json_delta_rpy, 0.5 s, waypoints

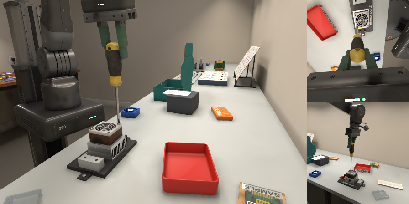R 478 -57 1064, -4 18 -98, -97 -25 0, 31. Camera 853 -383 1089, -60 75 -29, 78 62 -1

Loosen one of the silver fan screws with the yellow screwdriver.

{"arm": {"position": {"x": -6.0, "y": -4.4, "z": -4.2}, "rotation": {"roll": 0.2, "pitch": -0.2, "yaw": 55.4}, "grip": 0.20}}
